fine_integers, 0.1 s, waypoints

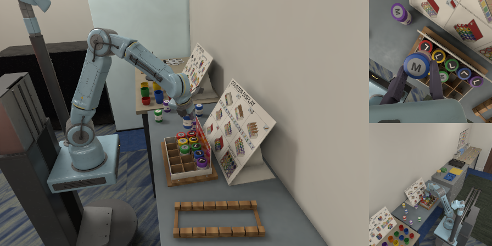R 546 -90 176, 30 30 -91, 71 -70 1, 41. Base. Camera 388 -971 694, 12 84 -52, 98 -17 -4
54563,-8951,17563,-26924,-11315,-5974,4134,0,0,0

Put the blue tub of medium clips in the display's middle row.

52339,-18057,15231,-26978,-11323,-6021,3200,-13,45,1
